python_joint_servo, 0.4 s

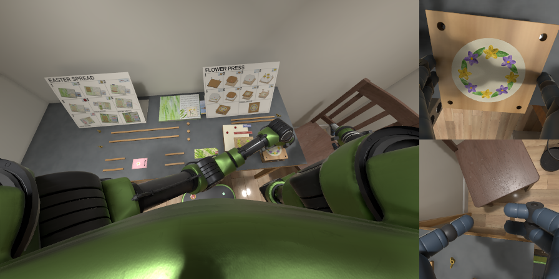R joints 70 4 120 43 -83 106, 327 -654 141, 24 -41 -88, -97 -13 -20, 34, tips 0 -26 130, 12 25 130, -12 24 130. L joints -64 35 64 18 -63 153, 338 -386 52, 0 0 -100, 2 -100 0, 125, tips 0 71 145, 12 -71 146, -12 -72 146. Torso joints 598. Base. Camera 92 -9 781, 41 -3 -91, -9 -100 0
right.servo_j([1.228, 0.061, 2.088, 0.755, -1.452, 1.849])
right.gripper.move(0.034)
right.move_thumb(0.000, -0.026, 0.130)
right.move_index(0.012, 0.025, 0.130)
right.move_middle(-0.012, 0.024, 0.130)
left.servo_j([-1.124, 0.618, 1.121, 0.306, -1.104, 2.662])
left.gripper.move(0.125)
left.move_thumb(0.000, 0.071, 0.145)
left.move_index(0.012, -0.071, 0.146)
left.move_middle(-0.012, -0.072, 0.146)
torso.move(0.598)
base.move(0.000, 0.000, 0.000)

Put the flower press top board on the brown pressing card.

right.move_index(0.012, 0.024, 0.130)
right.move_middle(-0.012, 0.025, 0.130)
left.servo_j([-1.123, 0.616, 1.087, 0.312, -1.068, 2.649])
left.gripper.move(0.110)
left.move_thumb(0.000, 0.055, 0.149)
left.move_index(0.012, -0.057, 0.150)
left.move_middle(-0.012, -0.059, 0.150)
